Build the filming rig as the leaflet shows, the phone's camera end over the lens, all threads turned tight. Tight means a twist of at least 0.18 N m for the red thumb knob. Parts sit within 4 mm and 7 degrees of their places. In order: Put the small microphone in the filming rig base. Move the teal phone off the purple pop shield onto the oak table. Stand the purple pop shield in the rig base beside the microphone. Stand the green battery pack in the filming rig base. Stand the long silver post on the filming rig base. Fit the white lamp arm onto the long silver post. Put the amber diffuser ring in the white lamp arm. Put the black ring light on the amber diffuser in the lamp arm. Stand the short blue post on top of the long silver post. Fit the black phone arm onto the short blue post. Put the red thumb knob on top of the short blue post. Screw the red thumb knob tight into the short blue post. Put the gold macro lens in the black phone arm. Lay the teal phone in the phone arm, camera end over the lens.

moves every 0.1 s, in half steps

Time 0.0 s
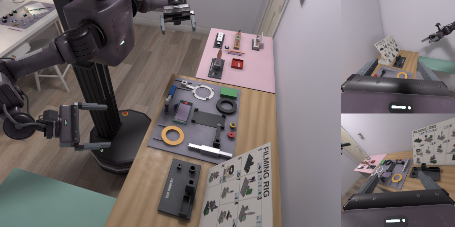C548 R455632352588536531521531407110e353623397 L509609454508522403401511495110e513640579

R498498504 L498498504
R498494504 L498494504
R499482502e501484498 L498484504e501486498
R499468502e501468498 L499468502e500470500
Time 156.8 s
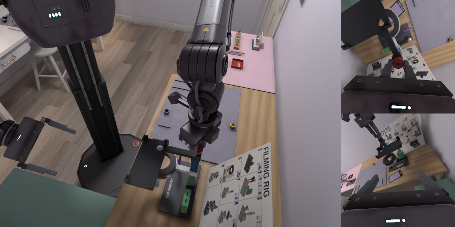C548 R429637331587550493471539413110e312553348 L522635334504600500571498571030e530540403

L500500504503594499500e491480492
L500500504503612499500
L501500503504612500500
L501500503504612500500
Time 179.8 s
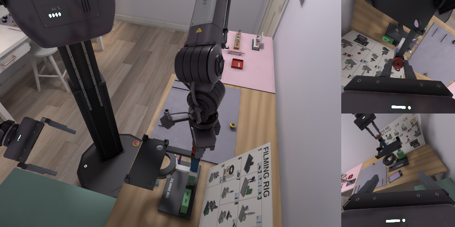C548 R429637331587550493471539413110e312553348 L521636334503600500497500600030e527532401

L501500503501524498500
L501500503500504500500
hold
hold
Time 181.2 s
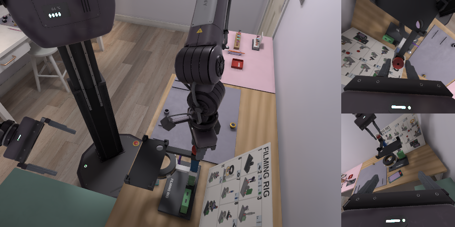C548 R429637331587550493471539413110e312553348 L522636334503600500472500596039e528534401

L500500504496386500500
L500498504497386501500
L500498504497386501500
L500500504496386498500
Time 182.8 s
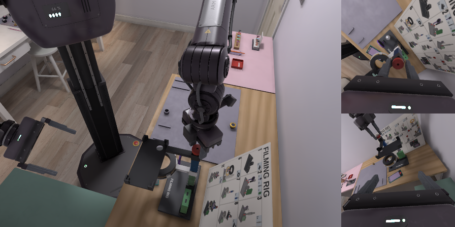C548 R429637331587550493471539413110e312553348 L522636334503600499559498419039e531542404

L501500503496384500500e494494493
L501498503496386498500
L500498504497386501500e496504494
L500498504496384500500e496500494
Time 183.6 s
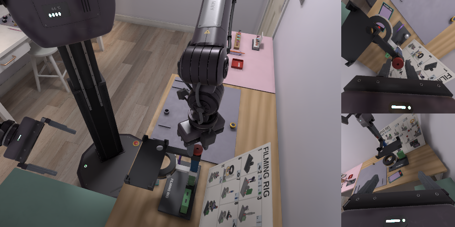C548 R429637331587550493471539413110e312553348 L522636334504600500590497544031e531541403

hold
L501498503
L501498503500508500500
L501498503500548500500
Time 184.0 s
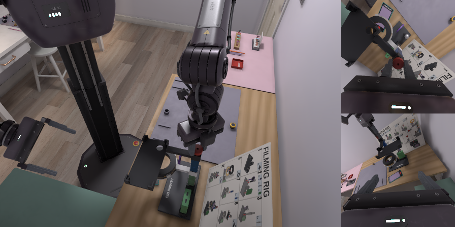C548 R429637331587550493471539413110e312553348 L522636334504600500591497542029e530541403

L501498503502592501500e492476494
L501498503502612501500
L501498503503614499500
L501498503503616499500e487476490
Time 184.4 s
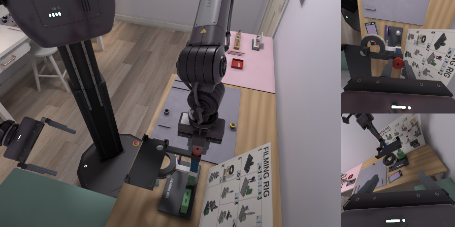C548 R429637331587550493471539413110e312553348 L522636334503600499594497466029e529536402

L501498503503616499500e489484491
L501498503503614499500e495496496
L500498504503614499500e496502494
L500498504503616499500e499504497
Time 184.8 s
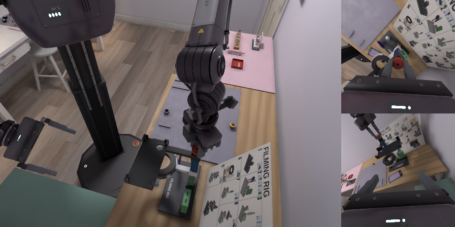C548 R429637331587550493471539413110e312553348 L522636334503600500535499406029e528534402

L500498504503610499500
L501498503502582501500e496502494
L501498503500554500500
L501498503500542500500
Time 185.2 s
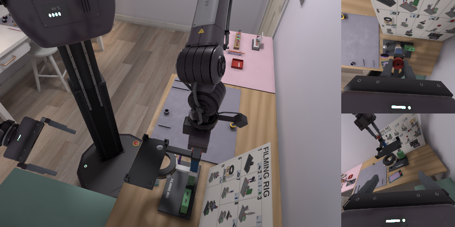C548 R429637331587549493471539413110e312553348 L522636334502600500472501404029e528534402

L501498503500540500500
L501498503500538500500e501508498
L501498503500538500500
L501498503500538500500e498508495
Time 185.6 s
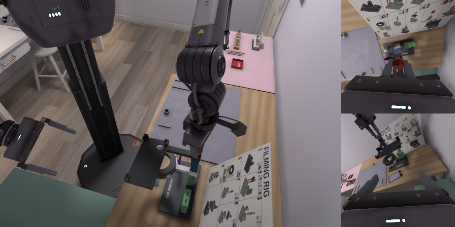C548 R429637331587550493471539413110e312553348 L522636334502600500445501417029e528534402

L500498504500538500500
L500498504500538500500
L500498504500538500500e501508498
L501498503500538500500
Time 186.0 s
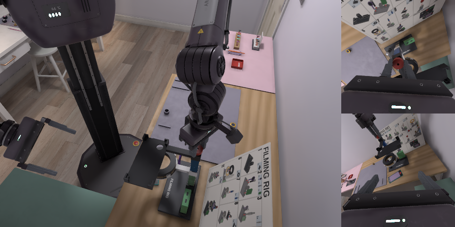C548 R429637331587550493471539413110e312553348 L522636334502600500423502436029e528534402

L501498503500542500500
L501498503501570498500e496502494
L501498503503590499500
L501498503502564501500e496504494
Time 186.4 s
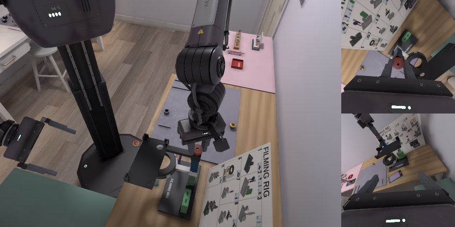C548 R429637331587550493471539413110e312553348 L522636334503600501402503481029e527534401

L500498504500524500500
hold
hold
L500498504500510500500
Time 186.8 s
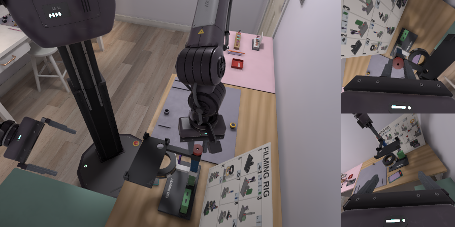C548 R429637331587550493471539413110e312553348 L522636334503600501400503491029e528534401

L501498503500522500500
L501498503500526500500
L498498504500526500500e499504497
L498498504500526500500
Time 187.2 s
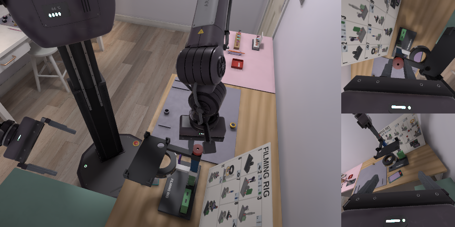C548 R429637331587550493471539413110e312553348 L522636334502600500400502507029e528534401

L499498502500524500500e498508495
L498498504500520500500
L498498504500514500500
L498498504500510500500
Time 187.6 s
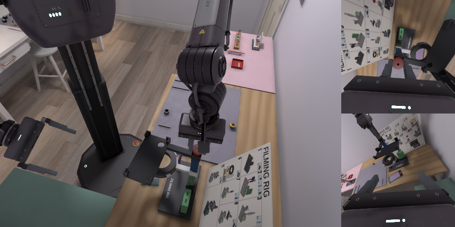C548 R429637331587550493471539413110e312553348 L522636334502600500402502520029e528534402

L498498504500498500500
hold
hold
hold
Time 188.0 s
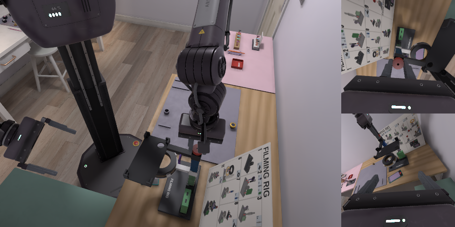C548 R429637331587550493471539413110e312553348 L522636334502600501402502519029e528534402

hold
L498498504500506500500
L498496504498510499500
hold
L498496504500506500500
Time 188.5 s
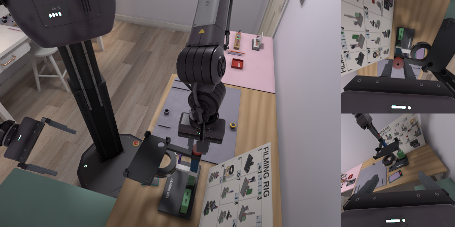C548 R429637331587550493471539413110e312553348 L522636334502600500402502522029e528534402

hold
hold
L497496503498492499500
L497496503498482499500
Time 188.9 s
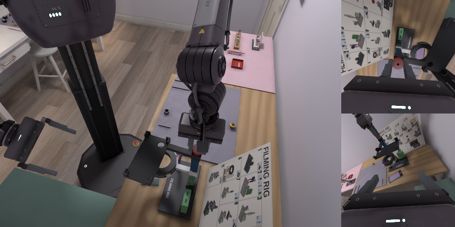C548 R429637331587550493471539413110e312553348 L522636334503600500402503520029e528534402

hold
L499496502499496502500
hold
hold
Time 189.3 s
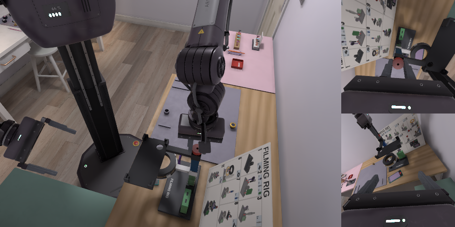C548 R429637331587550493471539413110e312553348 L522636334503600501401503514029e528535402

L498496504497500501516
hold
hold
hold
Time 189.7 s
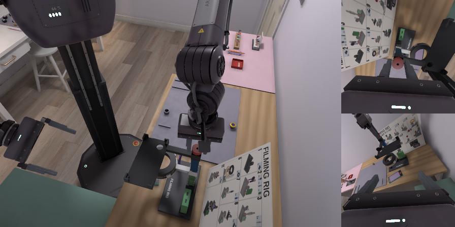C548 R429637331587550493471539413110e312553348 L521636334503600500401503514042e528534402

L500500504
hold
L503498503
L503480503
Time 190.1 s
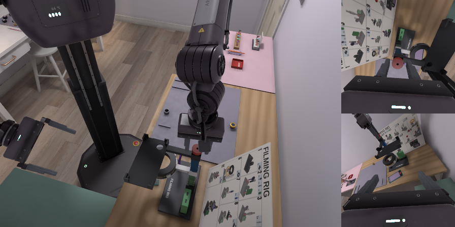C548 R429637331587550493471539413110e312553348 L521636334502600500401502514045e528534402

L500460504503502499500
L502442512501498498500
L507440523497490497507
L528482551494476493500
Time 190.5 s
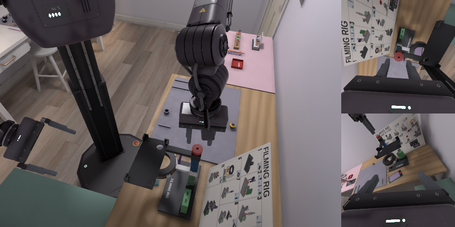C548 R429637331587549493471539413110e312553348 L522625336504600499401504511045e530529406

L546534579491462490500
L555564594488454488500
L556570592488452488500
L552568590488454488500e534546572
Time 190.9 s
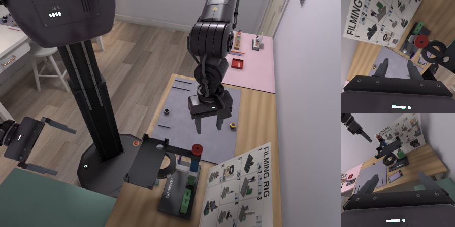C548 R429637331587550493471539413110e312553348 L533636354513599494403512479052e540535423

L549568589489456486500e531560579
L549568589486456487500e525564583
L550568590485454489500e516548579
L552566590483454488500e507540579
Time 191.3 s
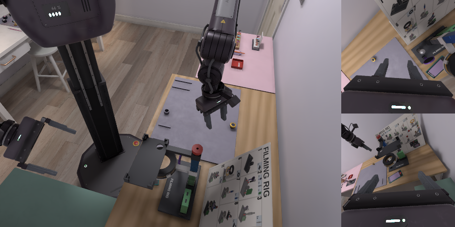C548 R429637331587549493471539413110e312553348 L544651373525596491418516446052e545546441

L550568590483456488500e502546581
L550566590481458489500e494538583
L550566590478458490500e487534584
L550566590478458490500e487524571
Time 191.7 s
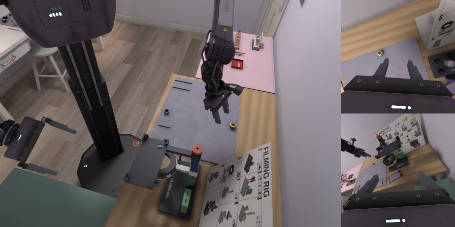C548 R429637331587550493471539413110e312553348 L556667393536592488442512420052e544555460

L550566590479458489500e488516552
L550568581479462489500e489520535
L548570569482466492500e493528512
L541560542489478495500e499528487
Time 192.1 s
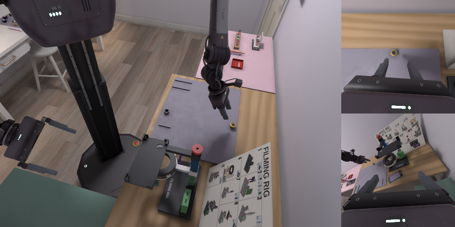C548 R429637331587550493471539413110e312553347 L567682411547587487469502405052e542560468

L529548513495492498500e504524471
L513526499496498498500
hold
L497498501500500500500
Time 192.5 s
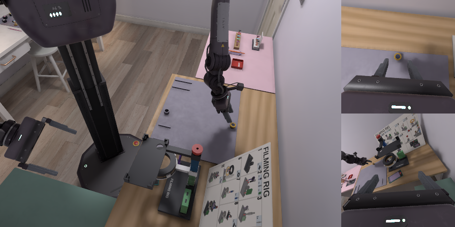C548 R429637331587550493471539413110e312553347 L572689412548587486473500404052e542563465

hold
L500500500
L510520498
L521540496
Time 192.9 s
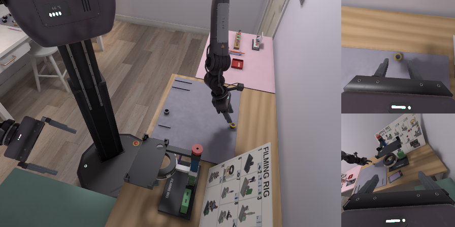C548 R429637331587550493471539413110e312553347 L573691412548587486473500404052e543564463

L527548494
L524546495
L517534496
L510520498
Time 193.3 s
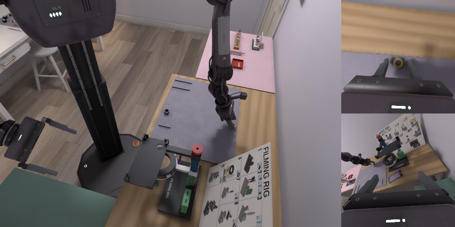C548 R429637331587550493471539413110e312553348 L578701411548587486473500404052e542571455

L504508500
hold
hold
L497498501500498500462
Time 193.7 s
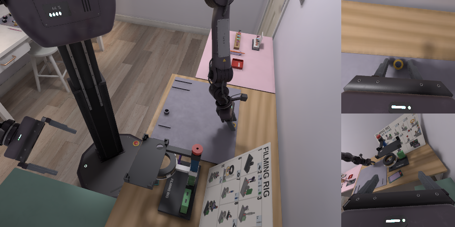C548 R429637331587550493471539413110e312553348 L579702410548587486473500404052e542572454

hold
hold
L499498502
hold
hold
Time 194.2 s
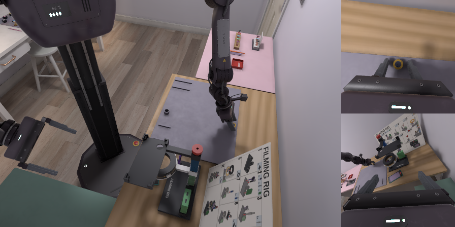C548 R429637331587550493471539413110e312553348 L579702410548587487474500403052e542572454

hold
hold
hold
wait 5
L497498501
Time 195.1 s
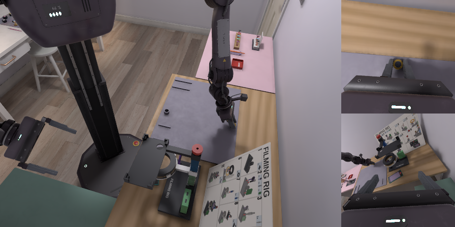C548 R429637331587550493471539413110e312553348 L579702410548587487474500403026e542572454

L496498498
hold
hold
L499498502
L499494502
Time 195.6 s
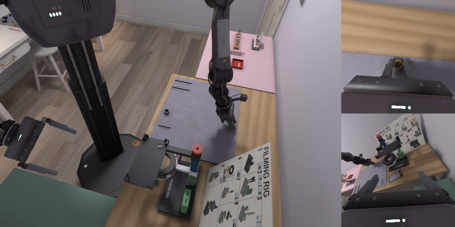C548 R429637331587550493471539413110e312553348 L579702410548587487474500403026e542572454

L497476501
L495456498502502501500
L486438492503510503500
L475424483507520505500
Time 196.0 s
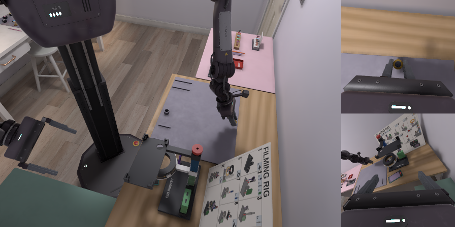C548 R429637331587550493471539413110e312553348 L577693409547587486471501404026e543566459

L454420465514538508500
L435422448521554511500e504460511
L426424439522560514500
L424428439522562514500
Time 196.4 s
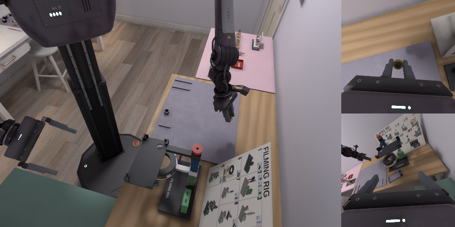C548 R429637331587550493471539413110e312553348 L565676399534593483438509422026e543557464

L425432441520564513500
L424434443518566514500
L423436442513566515500
L423438440511566516500
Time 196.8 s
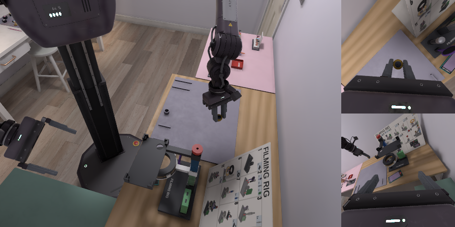C548 R429637331587550493471539413110e312553348 L548662386516597483408509462026e544553461

L425442441509566515500
L423444440505566513500e507478444
L423448440501564513500e504476445
L424450443498564514500e502480446
